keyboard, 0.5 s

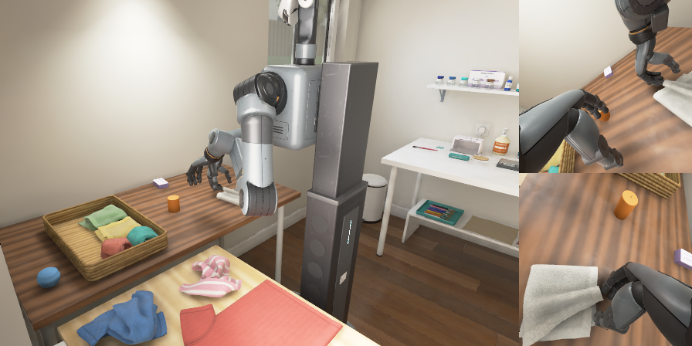R -151 588 1381, 52 83 19, -78 56 -30, 32, tips 17 23 123, 26 71 124, 6 71 124, -15 71 121. L -201 494 1164, 0 100 0, 81 0 -59, 74, tips 16 -2 124, 28 -92 125, 6 -92 124, -17 -92 121. Base. Camera 1378, 1 36 93, 100 -2 0

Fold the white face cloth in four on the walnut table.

R> d12 x3 index 0 -1 0 middle 0 0 1 ring 0 -2 0 L> x1
